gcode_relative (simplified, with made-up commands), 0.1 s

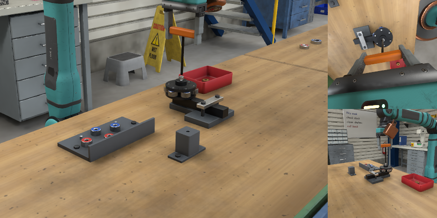R 607 13 206, 0 0 -100, -100 -8 0, 83. Camera 1378 -882 483, -63 68 -38, 73 69 1

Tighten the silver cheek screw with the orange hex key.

G91 G1 X0.7 Y1.0 Z0.9 A-0.1 B-0.2 C11.5 S73.4
